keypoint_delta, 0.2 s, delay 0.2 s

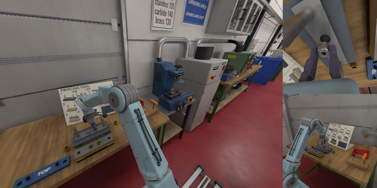R -330 506 468, -1 100 1, 38 1 -93, 24. Base. Camera 585, 0 48 88, 100 0 0

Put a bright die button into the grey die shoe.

R500525500509500478491499522
